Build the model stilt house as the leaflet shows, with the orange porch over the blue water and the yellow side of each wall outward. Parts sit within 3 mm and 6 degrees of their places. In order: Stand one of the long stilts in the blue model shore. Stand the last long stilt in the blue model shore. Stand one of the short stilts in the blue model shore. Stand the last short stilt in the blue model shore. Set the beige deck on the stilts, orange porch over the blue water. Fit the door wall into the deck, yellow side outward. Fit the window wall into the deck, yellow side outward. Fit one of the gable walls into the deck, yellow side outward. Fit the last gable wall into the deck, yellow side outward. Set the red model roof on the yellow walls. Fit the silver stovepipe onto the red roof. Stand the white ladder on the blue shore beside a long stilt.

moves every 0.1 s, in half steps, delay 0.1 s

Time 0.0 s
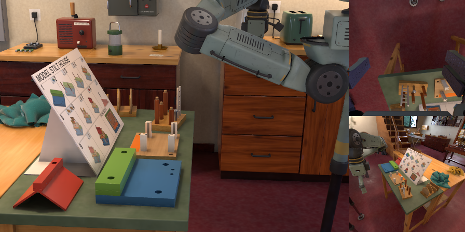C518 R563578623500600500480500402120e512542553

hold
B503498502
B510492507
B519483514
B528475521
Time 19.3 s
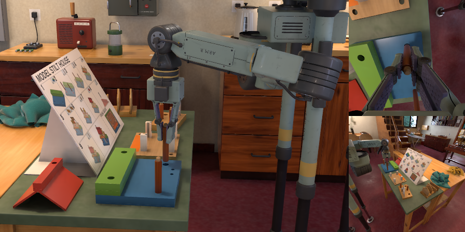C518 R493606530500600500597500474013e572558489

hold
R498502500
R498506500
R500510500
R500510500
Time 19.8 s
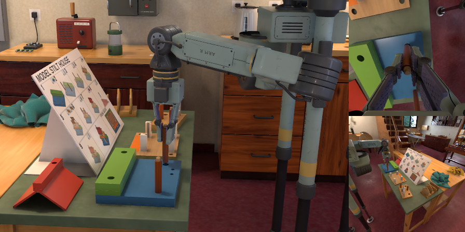C518 R492607530500600500597500474013e572558489

R500510500
R500510500
R500510500
R500510500
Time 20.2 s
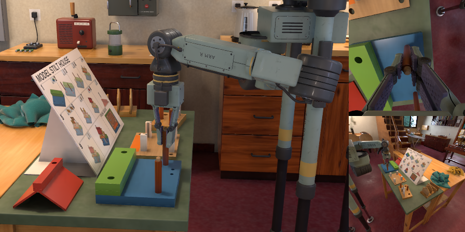C518 R493609530500600500596500474013e572559489

R500510500
R500510500
R500508500
R500508500
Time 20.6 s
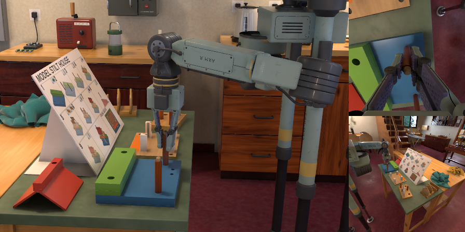C518 R493611530500600500596500474013e572560489

R500508500
hold
hold
hold
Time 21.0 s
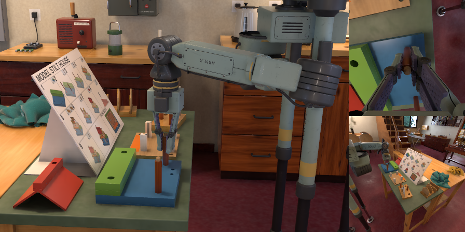C518 R493612530500600500597500474013e572561489

R500500500500500500516
hold
hold
hold
hold
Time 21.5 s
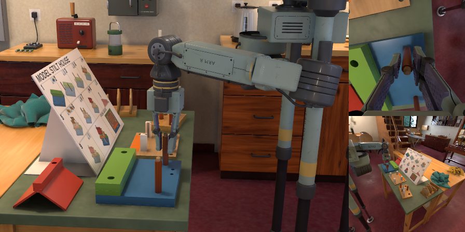C518 R493612530500600500597500474025e572561489

hold
R500486500
R500462500
R500436504500500500509
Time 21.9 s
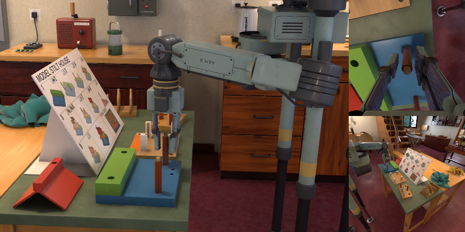C518 R493611530500600500597500474030e572560489

R499416510
R501414532500498500500
R503432565500494500500
R504456591500492498500
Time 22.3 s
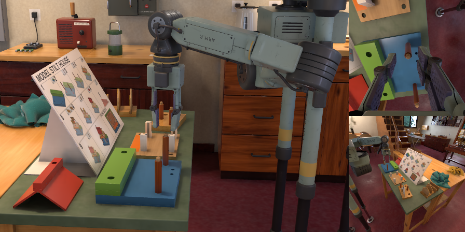C518 R493595533499600500597501474039e570552490

R505470603500490498500e448440517
R505482605500490500500e445438522
R505490607502490500500e428462516
R505494605502492500500e408486512
